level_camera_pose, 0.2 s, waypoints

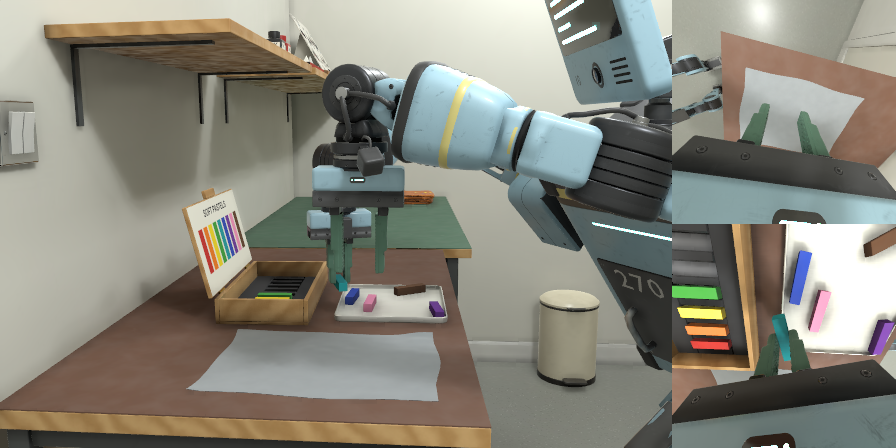R 2 282 1137, 0 100 0, 98 0 18, 15. L 27 177 783, -1 100 0, -99 -1 11, 40. Base. Camera 1152, 0 16 99, 100 2 0
R500570534500600500598500518015 L507544446499600500401499511040 B500500500

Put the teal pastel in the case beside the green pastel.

R493567540500600500588500548013 L506544446
